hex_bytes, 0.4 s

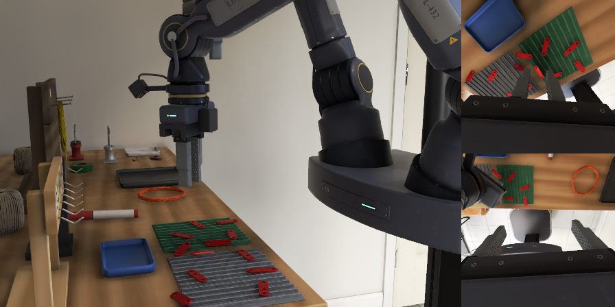R -50 -17 954, 0 100 0, -38 0 92, 110. L -68 186 807, 0 100 0, 37 0 93, 26. Camera 303, 0 18 98, 100 0 0

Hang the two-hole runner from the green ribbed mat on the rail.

8008008008008008000008D78ACA847F97F7958C3F
